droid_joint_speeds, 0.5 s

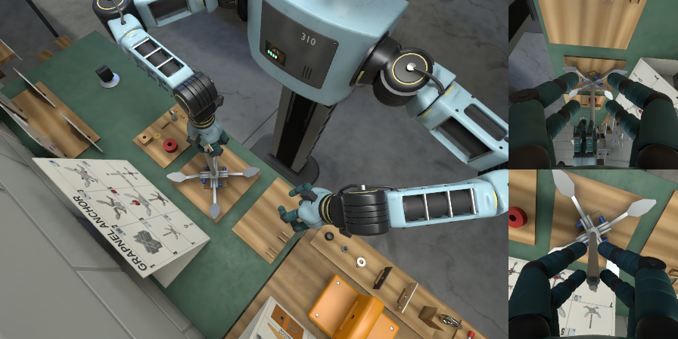R joints 83 34 -86 120 -95 93 160, 369 -64 205, 0 0 -100, -26 97 0, 10, tips 19 -14 130, 19 12 130, -19 16 131, -19 -16 131. L joints 64 85 -65 129 -73 71 44, 369 218 238, 3 -46 -89, 100 7 0, 30, tips 18 23 131, 19 -23 131, -19 -24 131, -19 23 131. Torso joints 760. Base. Camera 561 230 843, -31 -22 -92, -63 77 3

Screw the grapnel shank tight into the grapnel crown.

[0.02, 0.07, -0.01, -0.04, 0.03, -0.02, -1.89, 0.81, 0.000, 0.000, 0.000, 0.000, 0.000, 0.000, 0.000, -0.001, 0.000, 0.000, 0.000, 0.000, 0.00, 0.00, 0.00, 0.00, 0.00, 0.00, 0.00, 0.73, 0.000, 0.000, 0.000, 0.000, 0.000, 0.000, 0.000, 0.000, 0.000, 0.000, 0.000, 0.000, 0.000, 0.000, 0.000, 0.000]
